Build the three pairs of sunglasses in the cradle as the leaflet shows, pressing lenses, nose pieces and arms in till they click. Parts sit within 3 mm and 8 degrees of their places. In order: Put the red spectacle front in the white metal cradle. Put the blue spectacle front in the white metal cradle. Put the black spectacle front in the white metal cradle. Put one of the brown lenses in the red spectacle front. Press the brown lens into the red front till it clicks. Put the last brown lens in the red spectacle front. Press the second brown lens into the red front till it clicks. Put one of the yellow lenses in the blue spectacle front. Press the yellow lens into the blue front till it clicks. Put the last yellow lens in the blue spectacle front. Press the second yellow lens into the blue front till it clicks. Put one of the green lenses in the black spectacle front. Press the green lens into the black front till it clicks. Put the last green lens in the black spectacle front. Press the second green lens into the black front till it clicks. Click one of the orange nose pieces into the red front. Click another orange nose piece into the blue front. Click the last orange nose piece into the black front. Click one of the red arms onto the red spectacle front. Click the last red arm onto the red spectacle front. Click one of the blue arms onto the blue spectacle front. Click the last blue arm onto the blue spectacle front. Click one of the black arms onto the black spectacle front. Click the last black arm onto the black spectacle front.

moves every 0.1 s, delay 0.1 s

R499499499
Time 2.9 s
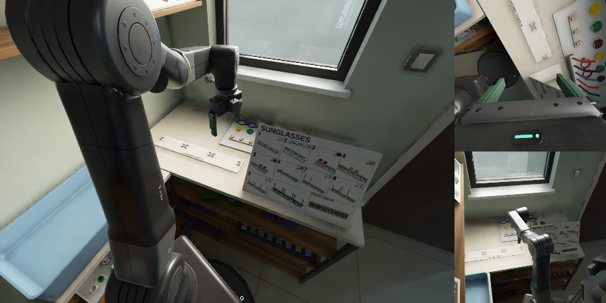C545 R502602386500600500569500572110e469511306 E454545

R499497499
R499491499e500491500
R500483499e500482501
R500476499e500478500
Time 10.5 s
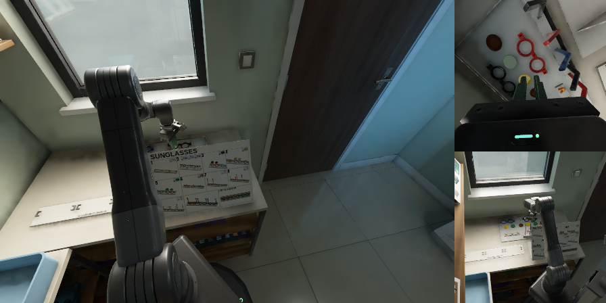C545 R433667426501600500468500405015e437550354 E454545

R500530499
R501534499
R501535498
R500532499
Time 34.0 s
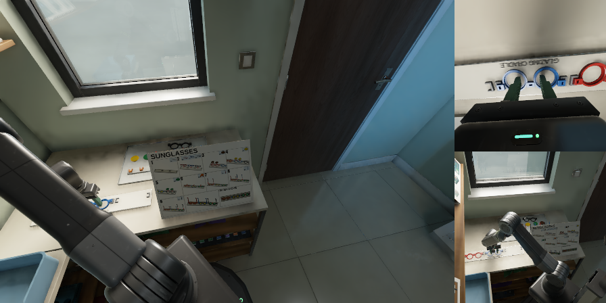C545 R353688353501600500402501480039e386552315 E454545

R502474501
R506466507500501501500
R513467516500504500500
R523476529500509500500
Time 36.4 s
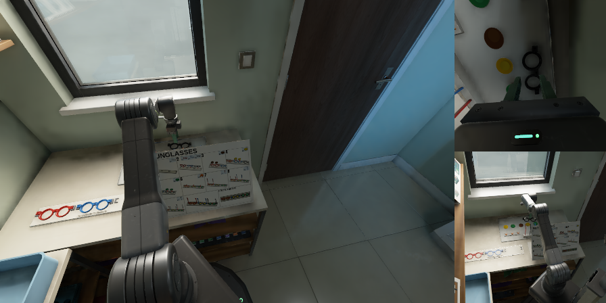C545 R429677452500600499493501600039e435578369 E454545

hold
hold
hold
hold
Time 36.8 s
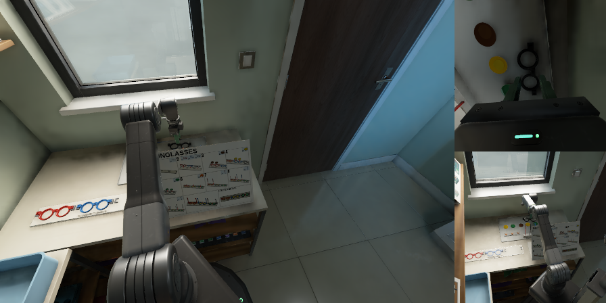C545 R431679454500600500493500600039e436581370 E454545

hold
R499498498
hold
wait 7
R500512499
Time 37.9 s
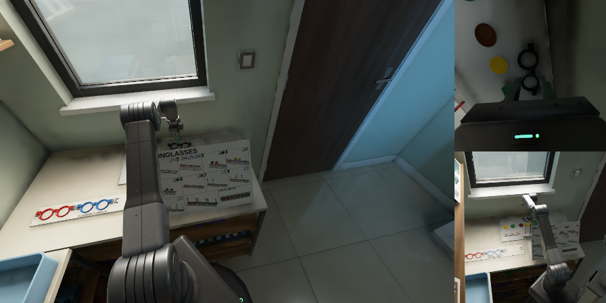C545 R430679454500600500493500600039e436581370 E454545

R500524498
R500527498
R500520499
R500511499
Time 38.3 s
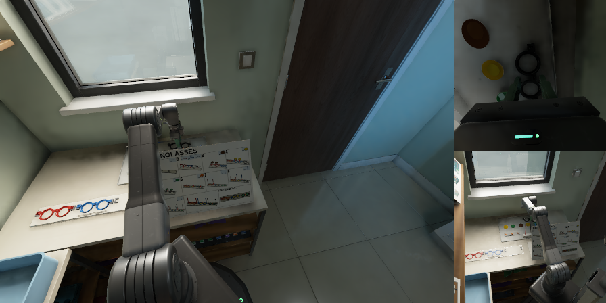C545 R430689454500600500493500600039e435588372 E454545

hold
hold
R500499498500500500461
hold
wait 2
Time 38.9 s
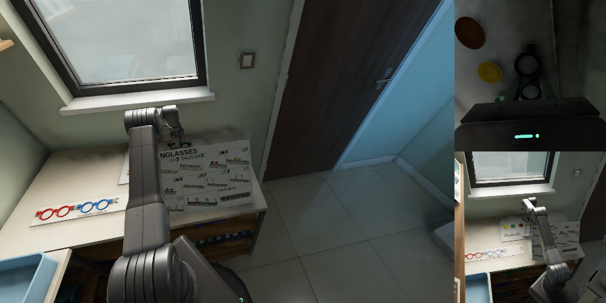C545 R430690454500600500493500600039e435588372 E454545

hold
hold
hold
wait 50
R500486499
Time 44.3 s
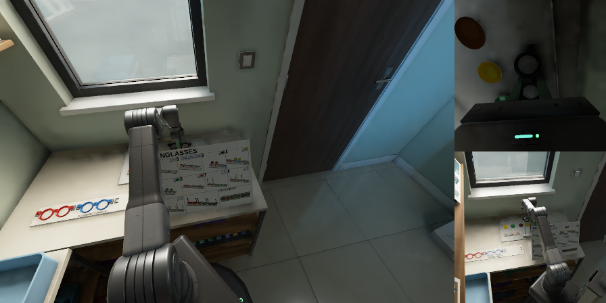C545 R430690454500600500493500600027e435588372 E454545

R499473498
R493464494
R484466488
R470476480500499499500
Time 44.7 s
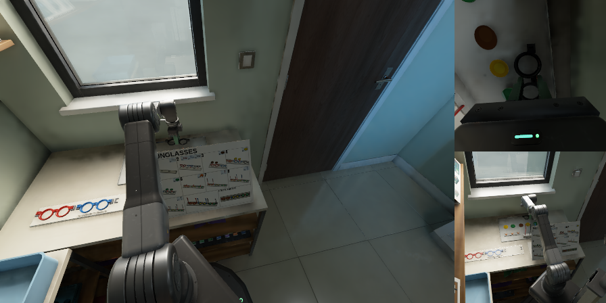C545 R427678452500600500493500600027e434578368 E454545

R458488472
R451497467500498500500
R450500464
R452501460500498500500
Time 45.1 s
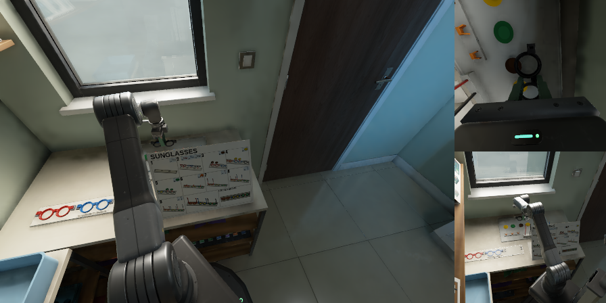C545 R410675441500600500491500600027e426571363 E454545

R455501456500497500500
R461501451500497501500
R468501446499497501500
R477501442499497500500
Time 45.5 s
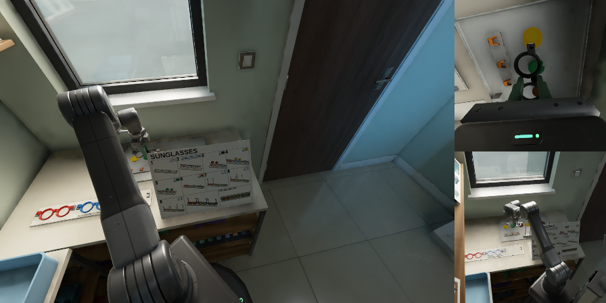C545 R390676418500600500486500599027e413559350 E454545

R485502439500497500500
R494502438500497500500
R501501437
R507501438499498500500
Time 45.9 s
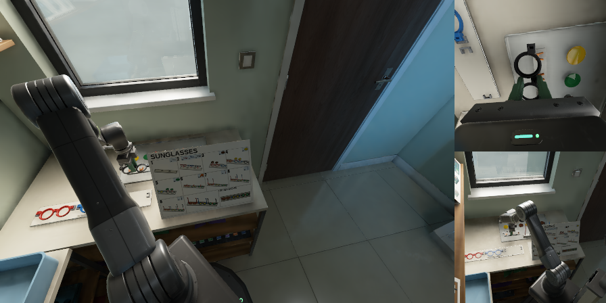C545 R386677392500600501483499598027e409547337 E454545

R511502439499498500500
R513505442500498500500
R512508448
R509512464
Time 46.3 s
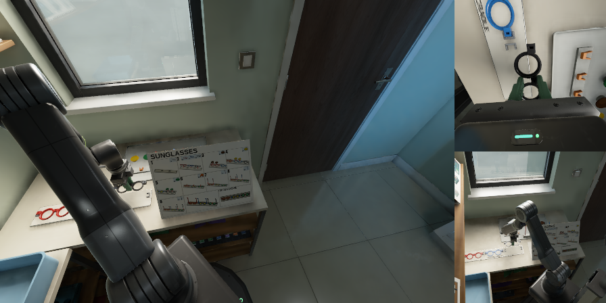C545 R390679369500600501480499598027e408540329 E454545

R505515480499499500500
R502510492
R501503497
hold
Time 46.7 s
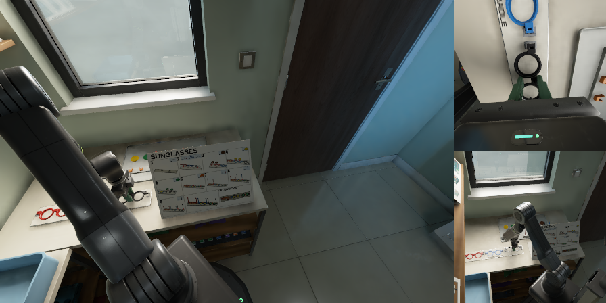C545 R392684362500600500479500598027e405541326 E454545

hold
hold
hold
hold
R501500500
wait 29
R501503499
R501507499
